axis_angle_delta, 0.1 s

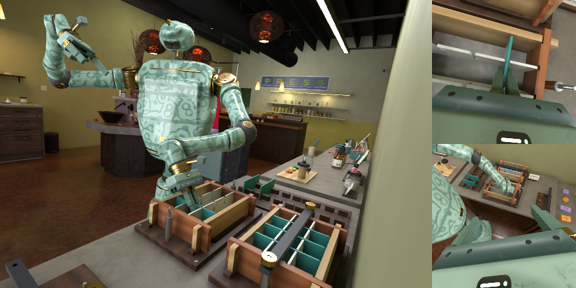R 396 -170 1329, 8 78 -62, 98 4 19, 110. L 488 265 912, 25 53 -81, 91 -42 0, 6. Base. Camera 1113 422 1245, -97 -18 -18, -20 98 10

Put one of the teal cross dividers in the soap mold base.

right position: 0.0 0.0 0.0
left position: 0.0 0.1 -0.1; rotation: 0.74 -0.42 0.52 0.1; gripper: 1.8
base: 0.0 0.0 0.0
